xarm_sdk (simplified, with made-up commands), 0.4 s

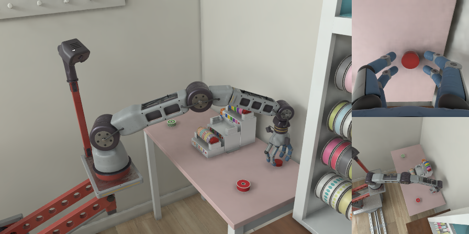R 1004 -306 29, 0 0 -100, 100 -1 0, 59, tips 18 -37 146, 18 37 146, -18 37 146, -18 -38 146. Base. Camera 84 -1174 856, 38 81 -44, 89 -45 -6
arm.set_servo_cartesian([1004.1, -306.4, 28.8, -179.8, 0.2, 89.6])
arm.set_gripper_position(395)
arm.move_thumb(18.3, -37.4, 146.1)
arm.move_index(18.4, 37.2, 146.3)
arm.move_middle(-18.4, 37.2, 146.2)
arm.move_ring(-18.4, -37.6, 146.3)
base.move(0.0, 0.0, 0.0)

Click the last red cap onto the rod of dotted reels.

arm.set_servo_cartesian([1004.1, -306.4, 17.1, -179.8, 0.2, 89.6])
arm.set_gripper_position(191)
arm.move_thumb(18.3, -21.0, 146.1)
arm.move_index(18.4, 20.5, 146.4)
arm.move_middle(-18.4, 21.0, 146.3)
arm.move_ring(-18.4, -20.6, 146.3)
